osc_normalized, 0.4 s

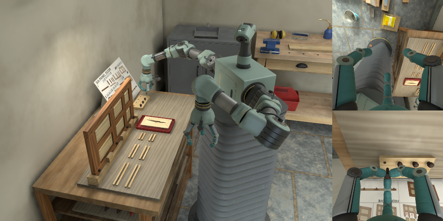R 312 -743 912, 5 -4 -100, 90 43 3, 10, tips 0 -13 132, 11 6 132, -12 6 132. L 372 289 1236, 0 0 -100, 100 0 0, 80, tips 0 48 146, 41 -24 147, -41 -24 147. Base. Camera 823 1202 2012, -27 -80 -53, -94 33 -3

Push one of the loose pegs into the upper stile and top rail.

[0.116, 0.329, 0.209, -0.247, -0.349, 0.005, 1.00, 0.000, 0.000, 0.000, 0.000, 0.000, 0.000, 0.000, 0.000, 0.000, -0.002, 0.001, 0.000, 0.000, 0.000, 0.000, -0.12, 0.000, 0.000, 0.000, 0.000, 0.000, 0.000, 0.000, 0.000, 0.000, 0.000, 0.000, 0.000]
